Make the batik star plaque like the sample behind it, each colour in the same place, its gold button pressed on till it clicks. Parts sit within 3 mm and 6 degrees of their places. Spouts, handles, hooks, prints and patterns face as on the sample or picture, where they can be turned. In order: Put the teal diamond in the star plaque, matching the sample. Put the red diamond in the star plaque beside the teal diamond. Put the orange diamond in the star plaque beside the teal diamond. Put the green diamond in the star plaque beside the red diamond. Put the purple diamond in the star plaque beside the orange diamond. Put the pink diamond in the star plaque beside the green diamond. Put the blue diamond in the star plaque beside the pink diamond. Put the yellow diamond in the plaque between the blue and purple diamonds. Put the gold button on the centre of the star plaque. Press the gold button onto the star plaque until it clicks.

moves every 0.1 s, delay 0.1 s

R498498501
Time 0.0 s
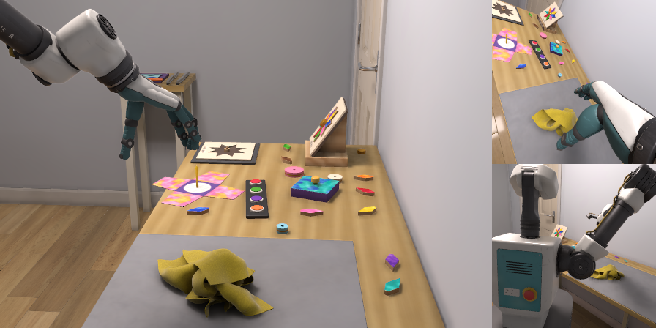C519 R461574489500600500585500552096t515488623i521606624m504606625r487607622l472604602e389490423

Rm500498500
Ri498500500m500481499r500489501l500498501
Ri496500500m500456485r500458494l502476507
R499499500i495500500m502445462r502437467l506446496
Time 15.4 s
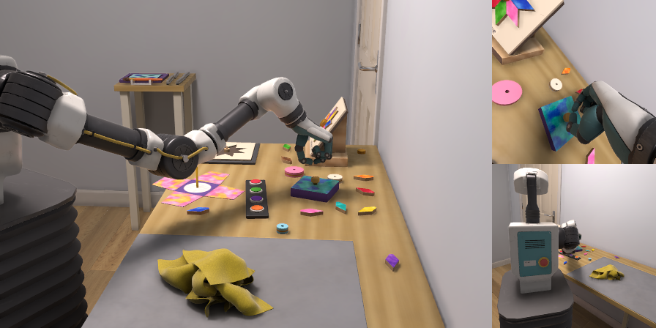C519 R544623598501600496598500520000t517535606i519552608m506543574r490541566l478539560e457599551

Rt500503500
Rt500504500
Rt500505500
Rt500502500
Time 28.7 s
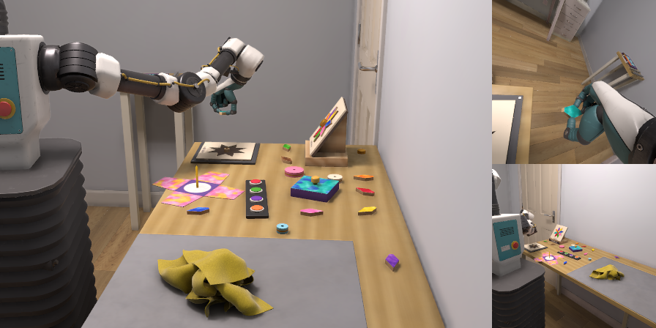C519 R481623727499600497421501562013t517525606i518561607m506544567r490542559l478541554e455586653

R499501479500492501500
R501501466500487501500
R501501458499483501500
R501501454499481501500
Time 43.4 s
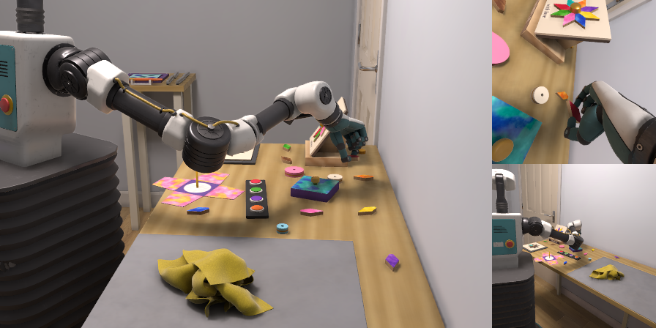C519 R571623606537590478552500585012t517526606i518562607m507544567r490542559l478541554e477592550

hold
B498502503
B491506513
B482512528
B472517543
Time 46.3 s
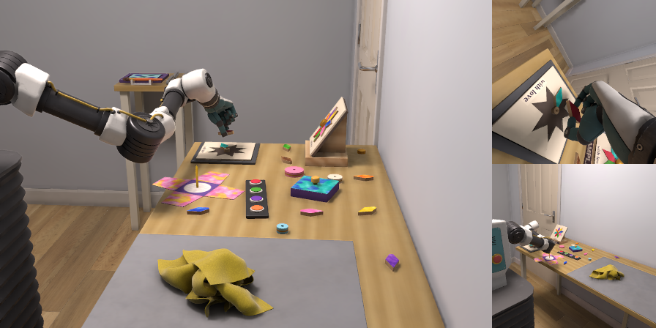C519 R485627678544590497508500600012t517526606i518562607m507544567r490542559l478541554e434599583

R489518504i500497499
R498508499
hold
hold
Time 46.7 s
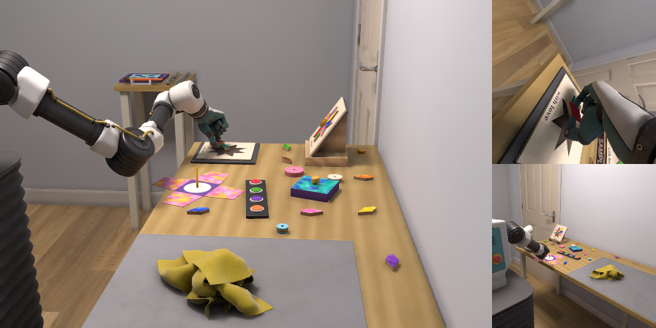C519 R479635681545589494514500599012t516526607i518562608m507544567r490542559l478541554e427608587

hold
hold
hold
R499501502501502499500
R499503503503504498500
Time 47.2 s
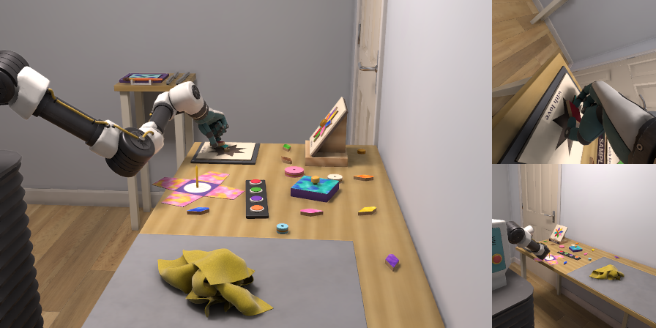C519 R479635681545589494514500599012t516526607i518562608m507544567r490542559l478541554e427609587

R498504503
R499503501
R499502500
hold
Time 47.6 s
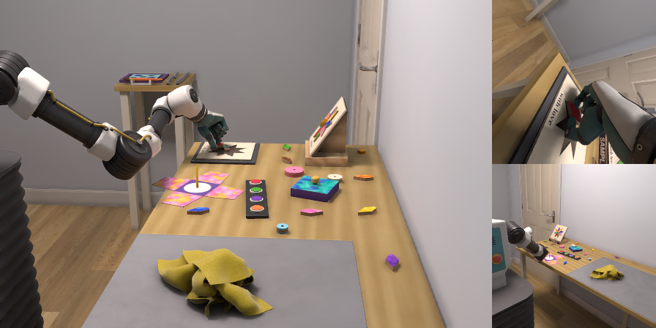C519 R479637682546589495517497598012t516526607i518562608m507544567r490542559l478541554e425611588

R497499500
R497499500500499501500
R497499500
hold
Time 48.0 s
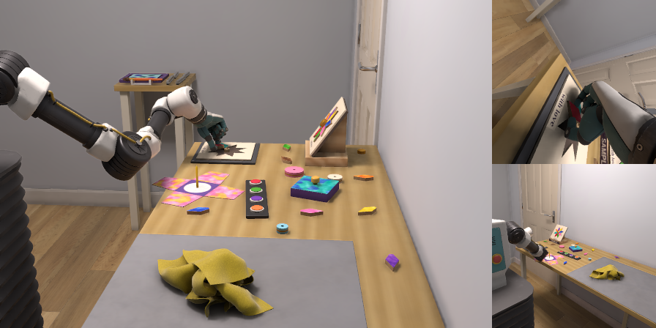C519 R478638682545589495516497599012t516526607i518562608m507544567r490542559l478541554e425611588

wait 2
R499498500501499501500
R499498500501498503500t500500499i500499500
Rt500499500i500501500
Rt500496500i500503500
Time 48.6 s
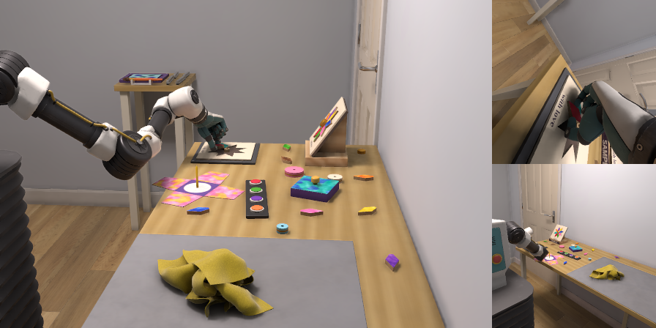C519 R478638683544590496515497599012t516526607i518562608m507544567r490542559l478541554e425610588

R499497499t499494501i499505499
R499495499t499493500i499510500m500500503r500499503l500499502
R499492499t500498500i499508500m500500505r500499505l500499504
R500488499t501501499m500500506
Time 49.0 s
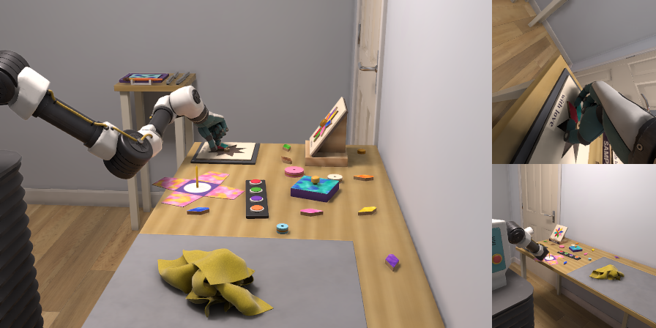C519 R478638683543590496515497599021t516520607i517568607m507544567r490542560l478541554e426610588

R502482497499499501500t501503499r500499503l501499503
R505477495498498502500r500500502l501499502
R511468490498497503500m500500501r500500502
R517462485499496504500l500500501
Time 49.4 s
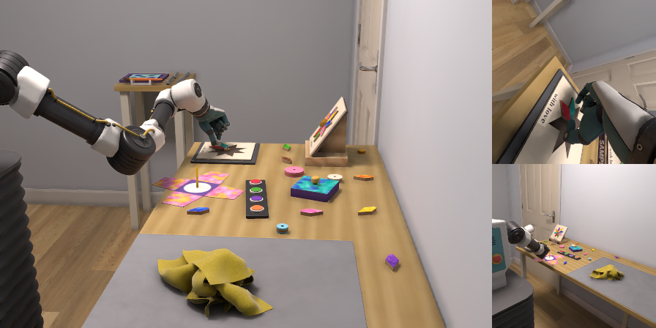C519 R480631682541591496513499599022t516521606i517573608m507544573r490540565l479539559e431604587

R522456482500495505500
R522456482501495505500
R520455483501496505500
R518456484500497505500
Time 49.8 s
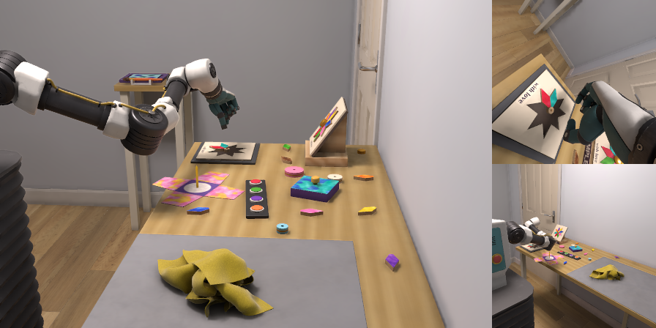C519 R487617676537593498507500600022t516522606i517573608m507544574r490541566l478539559e439590581

R516458487500498504500
R513464489500498503500
R509472492500499502500
R506479493
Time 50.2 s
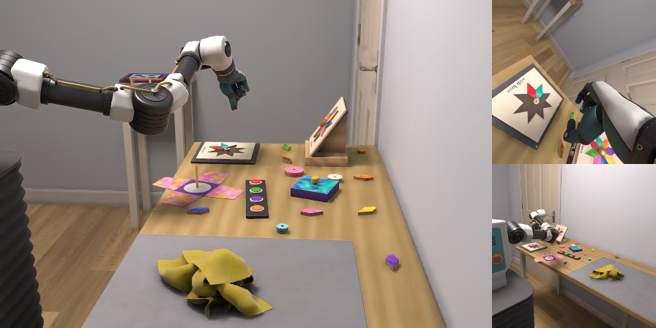C519 R494602671531595499504500600022t516522606i517573608m507544574r490541566l478539559e443579580

R502487495500500501500
R501491497
R500494498
hold
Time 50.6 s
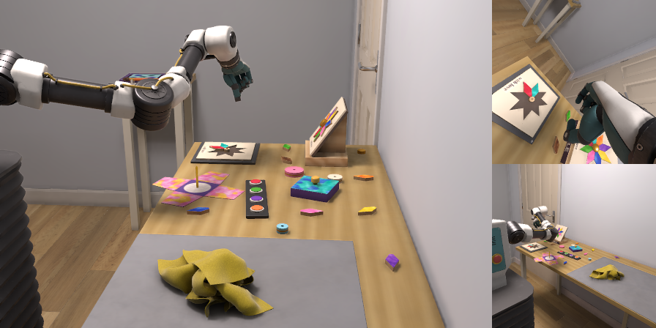C519 R496596670530595499503500600022t516522606i517573608m507544574r490541566l478539559e443577583

hold
hold
B504499496
B510496490
B518493482
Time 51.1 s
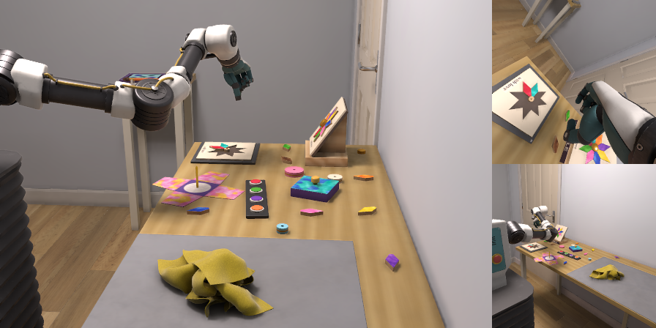C519 R497595669530595499504500600022t516522606i517573608m506544574r490541566l478539559e443577583

B525490475
B531487467
B536485462
B541483457
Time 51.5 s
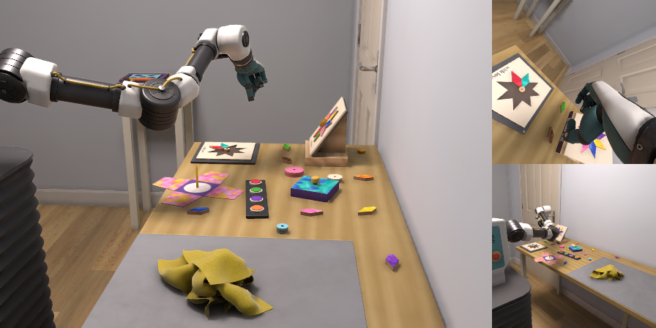C519 R508596666530595497511500599022t516522606i517573608m507544574r490541566l478539559e449577583

B545481453
B548479449
B549479448
B550478447
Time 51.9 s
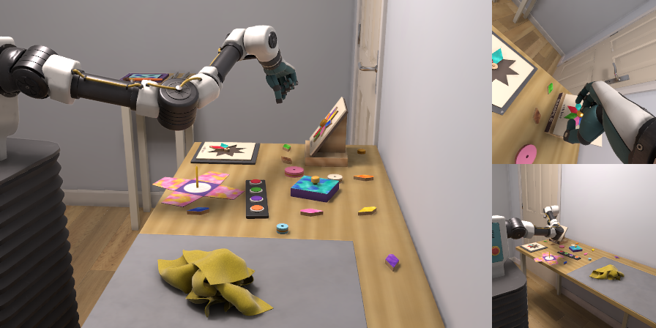C519 R534596655529595492526500597022t516522606i517573608m506544574r490541566l478539559e464577582

B549478448
B548479450
B545481452
B542482456
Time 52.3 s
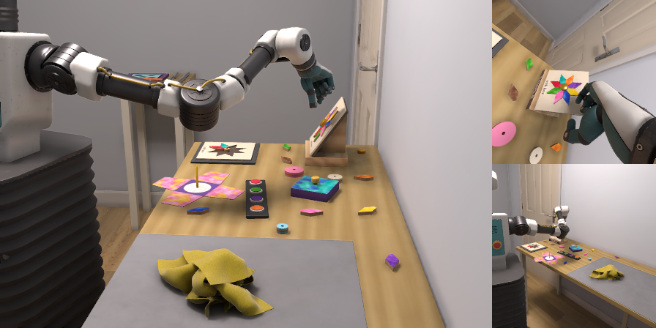C519 R554596642527595489539500592022t516522606i517573608m506544574r490541566l478539559e473577580

R496497498 B538484460
B533487466
B526489472
B520492479
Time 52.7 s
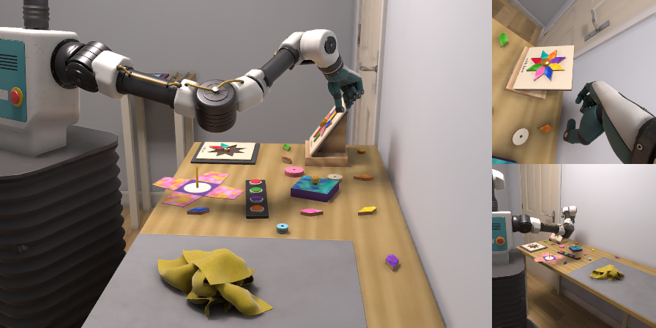C519 R572596628526596485551500586022t516522606i517573608m506544574r490541566l478539559e484577575

B512495487
hold
hold
hold
